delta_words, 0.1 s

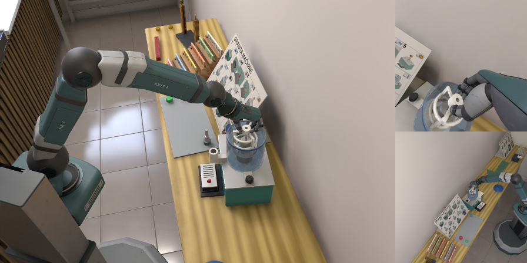R 117 862 793, -1 99 12, 100 0 7, 21, tips 16 27 124, 25 64 125, 7 62 125. Base. Camera 1954, -4 74 67, 100 6 0

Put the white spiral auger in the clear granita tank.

R down 11 near 1 ccw 1 close 15t502514497i498490497m500496499 B500500500
